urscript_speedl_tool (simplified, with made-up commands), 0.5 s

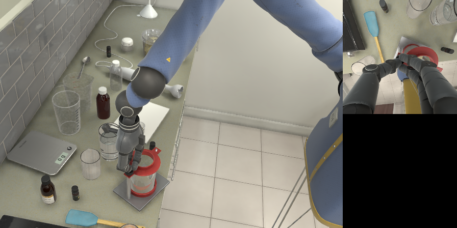R -58 927 789, 1 100 0, 36 -1 93, 0, tips 0 -7 176, 15 7 178, -15 7 178. Base. Camera 2022, 6 66 75, 100 -8 0

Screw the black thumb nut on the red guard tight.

speedl(in_tool([0.003, 0.002, 0.014, 0.00, 0.00, 1.06]), a=5)
rq_move(255)
set_thumb([0.000, -0.004, 0.002])
set_index([0.000, 0.002, 0.001])
set_middle([0.000, 0.004, 0.000])
set_base([0.000, 0.000, 0.000])
